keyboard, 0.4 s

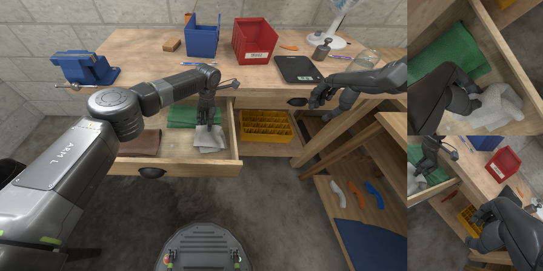R 316 289 294, -1 100 0, -29 0 96, 30, tips 15 24 125, 21 69 126, 4 69 126, -13 70 122, -27 72 109. L 28 506 408, 2 76 -65, 3 -65 -76, 4, tips 9 -30 125, 22 -46 124, 5 -52 126, -13 -52 123, -29 -52 110. Base. Head 0 46. Camera 1271, 0 81 59, 100 0 0

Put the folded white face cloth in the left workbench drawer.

R> x1 L> f1 i7 z44 thumb 0 28 4 index 0 -27 1 middle 0 -21 1 ring 0 -18 0 little 2 -18 -1
